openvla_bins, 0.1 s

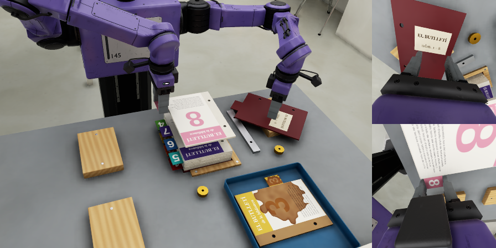R -76 -61 960, -7 73 68, 33 66 -68, 43. L 288 -49 1036, -6 73 68, -44 59 -68, 58. Base. Camera 726, 6 -73 -68

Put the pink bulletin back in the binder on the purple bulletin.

128 128 128 128 128 128 90 128 128 128 128 128 128 158 128 128 128
